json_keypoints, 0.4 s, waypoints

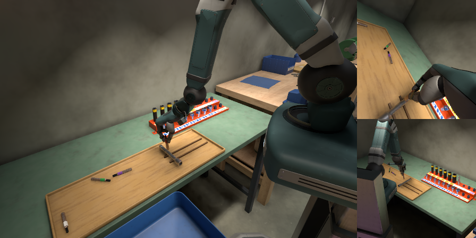R 506 38 108, 0 0 -100, 100 5 0, 0, tips 15 37 125, 16 58 126, 7 45 64. Base. Camera 147 557 554, 44 -75 -49, -87 -49 -3
{"arm": {"points": [506.1, 38.1, 228.0, 496.1, 37.7, 108.0, 516.1, 38.7, 108.0], "thumb": [15.2, 37.5, 124.7], "index": [15.7, 57.9, 125.9], "middle": [6.6, 44.8, 64.4]}, "base": [0.0, 0.0, 0.000]}

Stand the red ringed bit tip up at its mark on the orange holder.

{"arm": {"points": [498.4, -130.2, 236.2, 489.1, -125.7, 116.2, 508.3, -132.2, 116.2], "thumb": [15.9, 45.4, 122.4], "index": [16.7, 50.2, 123.6], "middle": [6.6, 44.7, 64.2]}, "base": [0.1, 0.0, 0.001]}
